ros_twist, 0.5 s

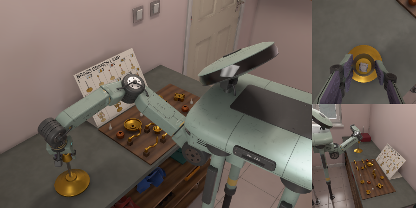R 654 316 991, 27 -32 -91, -76 -65 0, 43. Base. Camera -133 840 1903, 45 -67 -59, -82 -57 2

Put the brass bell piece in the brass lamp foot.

twist: {linear: {x: -0.001, y: 0.003, z: -0.096}, angular: {x: -0.12, y: -0.10, z: 0.00}}
gripper: {position: 0.038}
cmd_vel: {linear: {x: 0.000, y: 0.000}, angular: {z: 0.000}}
